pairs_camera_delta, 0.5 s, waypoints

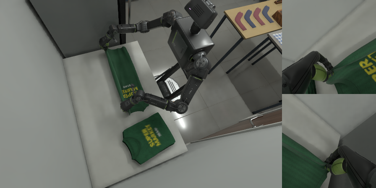R -332 -415 1416, -7 38 92, -93 31 -20, 0, tips 15 38 125, 22 50 126, 3 51 127, -12 47 122, -28 49 109. L -125 106 1220, -7 38 92, 93 -30 20, 1, tips 16 -37 125, 21 -53 126, 9 -53 126, -12 -47 122, -27 -49 109. Base. Camera 1261, 8 -38 -92

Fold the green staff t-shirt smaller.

R: position x=-31 y=+21 z=+22 rotation rx=+0.0 ry=-0.2 rz=+0.2 thumb thumb_x=+6 thumb_y=+42 thumb_z=-23 index index_x=-4 index_y=-25 index_z=-13 middle middle_x=+2 middle_y=-14 middle_z=-8 ring ring_x=+0 ring_y=+0 ring_z=+0 little little_x=+0 little_y=+0 little_z=+0 | L: position x=-31 y=+22 z=+22 rotation rx=-0.1 ry=-0.2 rz=+0.0 grip=-1 thumb thumb_x=+5 thumb_y=-41 thumb_z=-23 index index_x=-2 index_y=+23 index_z=-12 middle middle_x=-4 middle_y=+13 middle_z=-7 ring ring_x=+0 ring_y=+0 ring_z=+0 little little_x=+0 little_y=+0 little_z=+0 | base forward=+0 left=+0 turn_left=+0.0
